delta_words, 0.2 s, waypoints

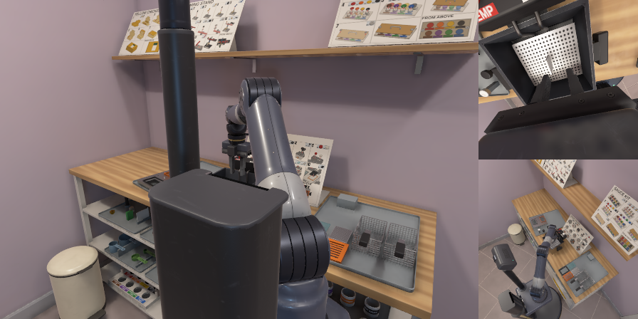R -7 388 1039, 1 100 2, 86 0 -52, 34. Base. Camera 563, 0 31 95, 100 0 0

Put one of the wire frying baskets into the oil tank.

R right 79 down 1 near 65 tipaway 0 B500500500
